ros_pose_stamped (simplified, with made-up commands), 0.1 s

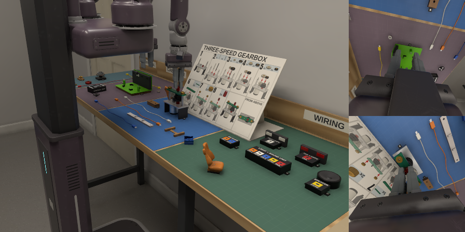R 313 -68 132, -1 0 -100, -92 39 1, 9. L 355 238 152, 1 0 -100, -100 0 -1, 30. Base. Camera -404 -1040 464, 55 76 -36, 81 -58 1
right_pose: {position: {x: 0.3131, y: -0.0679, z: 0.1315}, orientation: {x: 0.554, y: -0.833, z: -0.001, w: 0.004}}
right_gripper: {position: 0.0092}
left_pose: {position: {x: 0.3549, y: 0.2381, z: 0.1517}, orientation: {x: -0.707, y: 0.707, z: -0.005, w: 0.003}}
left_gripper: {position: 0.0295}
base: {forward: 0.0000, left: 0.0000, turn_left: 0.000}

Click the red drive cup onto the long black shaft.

right_pose: {position: {x: 0.3124, y: -0.0679, z: 0.1330}, orientation: {x: 0.554, y: -0.832, z: -0.001, w: 0.004}}
right_gripper: {position: 0.0003}
left_pose: {position: {x: 0.3545, y: 0.2382, z: 0.1519}, orientation: {x: -0.707, y: 0.707, z: -0.005, w: 0.003}}
base: {forward: 0.0000, left: -0.0001, turn_left: 0.000}
